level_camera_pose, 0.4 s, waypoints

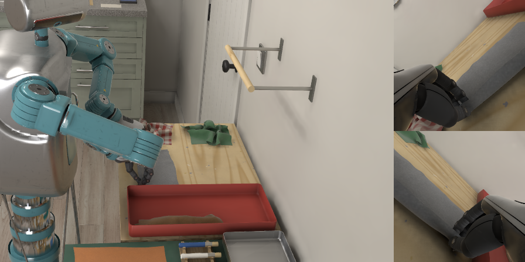R -109 994 1533, 20 98 3, 97 -20 15, 0, tips 15 41 123, 21 54 125, 4 54 124. L -141 994 1742, 20 98 3, -97 21 -15, 0, tips 16 -40 123, 22 -54 125, 4 -53 124. Base. Camera 1019, 3 46 89, 100 -8 0
R473748633520598503597480515000t500500500i500500500m500500500 L465749685520598503403521485000t500500500i500500500m500500500 B500500500

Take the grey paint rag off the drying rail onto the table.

R473749633520598503597480515000t502515494i499489496m500496498 L465749686520598503403521485000t501485494i498511495m500504498
